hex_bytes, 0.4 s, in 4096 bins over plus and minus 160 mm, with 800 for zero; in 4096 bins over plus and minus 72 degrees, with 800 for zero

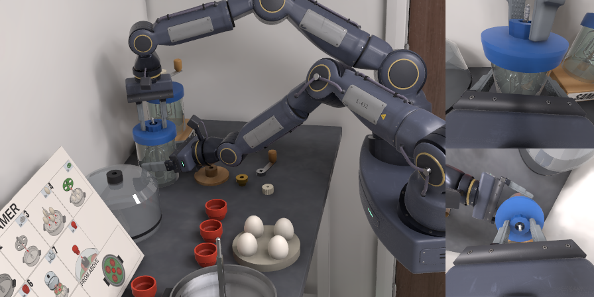R -225 793 1663, 0 100 0, -99 0 -15, 42. L -226 887 1663, -89 25 38, 40 0 92, 100. Base. Camera 951, -3 47 88, 100 7 0

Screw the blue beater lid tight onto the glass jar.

80180280E800800800B587FB8037F58007FE801302800800800
